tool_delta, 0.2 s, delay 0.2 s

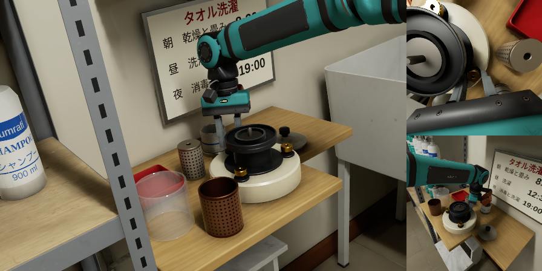R -3 442 952, -2 99 -14, -98 0 18, 31. Camera 518, -6 40 91, 99 16 0

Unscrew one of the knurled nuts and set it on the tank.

R501503500508500444485
